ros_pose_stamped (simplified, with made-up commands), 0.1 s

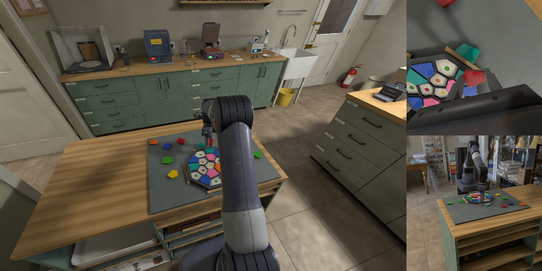R 625 -89 928, 1 0 -100, 80 -60 1, 48. Base. Camera 22 129 1532, 71 -22 -66, -29 -96 0
pose: {position: {x: 0.6249, y: -0.0888, z: 0.9280}, orientation: {x: 0.896, y: 0.444, z: 0.003, w: 0.004}}
gripper: {position: 0.0482}
base: {forward: 0.0000, left: 0.0000, turn_left: 0.000}

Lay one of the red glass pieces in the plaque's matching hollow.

pose: {position: {x: 0.5911, y: -0.0967, z: 0.9282}, orientation: {x: 0.974, y: 0.227, z: 0.002, w: 0.005}}
gripper: {position: 0.0444}
base: {forward: 0.0002, left: 0.0002, turn_left: 0.000}
